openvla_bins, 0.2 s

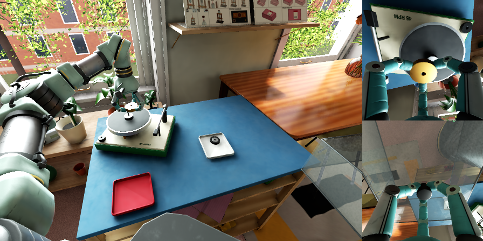R 456 108 236, 1 79 62, -91 -25 32, 15, tips 0 -13 144, 14 10 144, -13 10 145. L -207 -51 676, 0 78 62, -87 31 -39, 46, tips 0 32 136, 25 -14 132, -28 -15 134. Base. Head 24 38. Camera 533, 0 -79 -62

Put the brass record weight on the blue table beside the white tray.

128 128 128 128 128 128 74 128 128 128 128 128 128 128 128 128 164 134 120 128 172 162 55 128 127 127 128 128 128 128 128 128 128 128 128 128 128
